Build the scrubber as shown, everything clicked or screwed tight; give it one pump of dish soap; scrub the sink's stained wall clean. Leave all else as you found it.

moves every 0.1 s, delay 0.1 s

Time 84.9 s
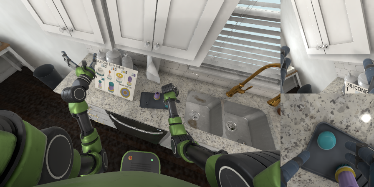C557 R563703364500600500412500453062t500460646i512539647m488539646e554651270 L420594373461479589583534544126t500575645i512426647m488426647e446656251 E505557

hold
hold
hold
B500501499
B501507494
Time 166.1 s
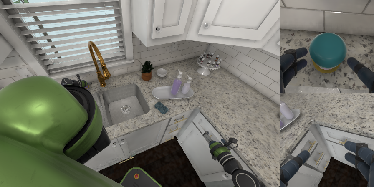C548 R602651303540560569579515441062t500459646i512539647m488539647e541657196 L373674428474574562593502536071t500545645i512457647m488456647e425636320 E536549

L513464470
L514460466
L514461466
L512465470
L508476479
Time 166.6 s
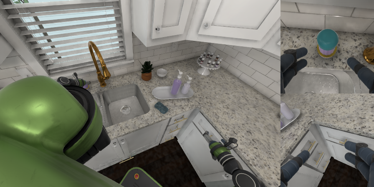C548 R602651303540560569579515441062t500459646i512539647m488539647e541657196 L377661417474574562593502537071t500545645i512457647m488456647e429643312 E536549

hold
hold
hold
hold
hold
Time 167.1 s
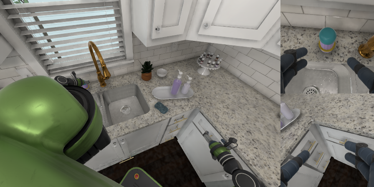C548 R602651303540560569579515441062t500459646i512539647m488539647e541657196 L379655412474574562593502536071t500545645i512457647m488456647e430644310 E536549

hold
hold
hold
hold
hold
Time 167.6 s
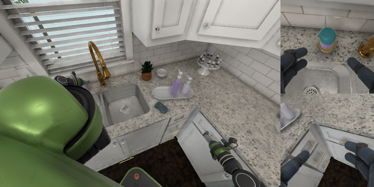C548 R602651303540560569579515441062t500459646i512539647m488539647e541657196 L379655412474574562593502536071t500545645i512457647m488456647e430644310 E536549

hold
hold
hold
hold
hold
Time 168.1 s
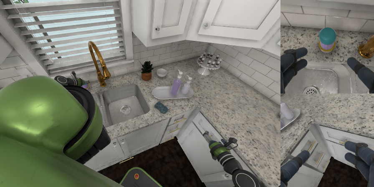C548 R602651303540560569579515441062t500459646i512539647m488539647e541657196 L379655412474574562593502536071t500545645i512457647m488456647e430644310 E536549

done
